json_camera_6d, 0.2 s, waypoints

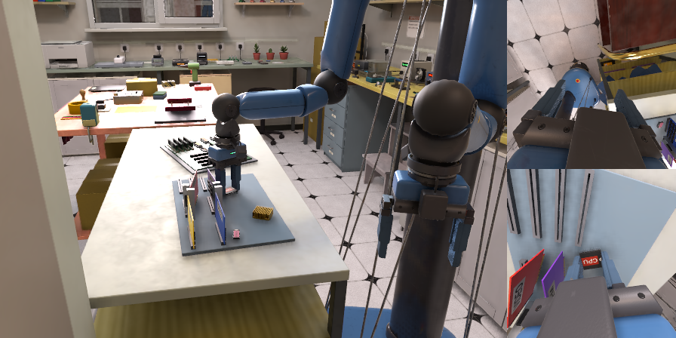R -69 51 1106, 0 93 36, 80 -22 56, 37. L 253 127 614, -1 94 35, -98 -8 20, 94. Base. Camera 477, 0 -93 -37
{"right": {"position": [-0.069, 0.051, 1.106], "rotation": [-0.603, -0.288, 0.744, 0.798, -0.222, 0.561], "gripper": 0.037}, "left": {"position": [0.253, 0.127, 0.614], "rotation": [-0.213, 0.344, -0.914, -0.977, -0.082, 0.197], "gripper": 0.094}, "base": [0.000, 0.000, 0.000]}

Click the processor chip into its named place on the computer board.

{"right": {"position": [-0.069, 0.047, 1.106], "rotation": [-0.600, -0.289, 0.746, 0.800, -0.221, 0.557], "gripper": 0.001}, "left": {"position": [0.253, 0.127, 0.614], "rotation": [-0.213, 0.344, -0.914, -0.977, -0.083, 0.197], "gripper": 0.094}, "base": [0.000, 0.000, 0.000]}
